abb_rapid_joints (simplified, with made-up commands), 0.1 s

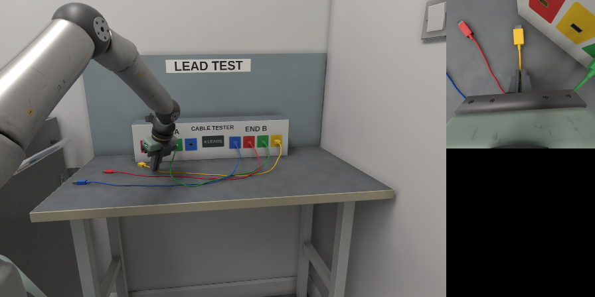R joints -24 47 -5 81 37 47 -88, 618 313 17, 4 42 -91, 100 -9 0, 4. Torso joints 425. Camera 15 -432 334, 77 57 -27, 59 -81 -2
MoveAbsJ [-24.1,46.6,-4.9,81.2,36.7,46.7,-88.3], v10, fine, tool0;
g_MoveTo 3.5;
Set_torso [425.5];

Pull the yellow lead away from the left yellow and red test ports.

MoveAbsJ [-22.6,46.4,-3.7,82.0,36.1,47.7,-92.1], v80, fine, tool0;
g_MoveTo 6.2;
